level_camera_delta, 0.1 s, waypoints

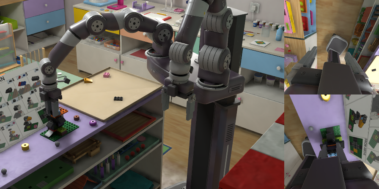R -393 900 1579, 0 100 1, -80 0 60, 30. L 135 702 1249, 0 100 0, -76 0 65, 94. Base. Camera 1777, 1 45 89, 100 -1 0

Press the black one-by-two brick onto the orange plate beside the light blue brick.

R499505500500500500489 L500500501500501500500 B500500500
